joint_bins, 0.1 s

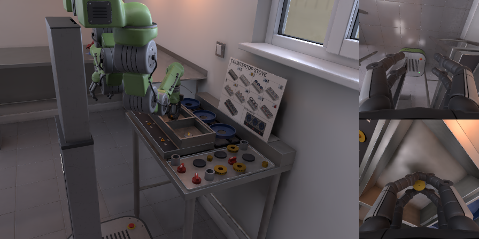R joints -50 14 36 57 129 136 136, 404 183 67, 0 0 -100, 74 67 0, 0, tips 19 -3 145, 18 3 144, -18 7 146, -18 -4 145. L joints 88 -63 90 85 122 145 -143, 90 454 120, 0 0 -100, 100 6 0, 60, tips 18 38 147, 18 -38 146, -18 -38 146, -18 38 146. Torso joints 739. Base. Camera -204 -1093 728, 41 80 -43, 90 -43 5

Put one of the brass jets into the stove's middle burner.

128 129 127 128 127 129 134 0 128 125 129 128 132 129 128 132 130 128 124 130 128 128 128 128 128 128 128 121 128 128 128 128 128 128 128 128 128 128 128 128 128 128 128 128
